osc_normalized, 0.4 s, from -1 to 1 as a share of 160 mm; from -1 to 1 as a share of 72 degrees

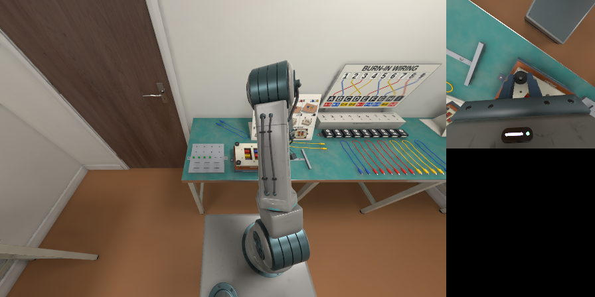R 460 -123 889, 0 0 -100, -59 81 0, 26. Base. Camera 0 149 1572, 63 -1 -78, -1 -100 0

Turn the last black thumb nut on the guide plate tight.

[0.002, -0.001, -0.001, 0.000, -0.002, -0.442, 0.25, 0.000, 0.000, 0.000]
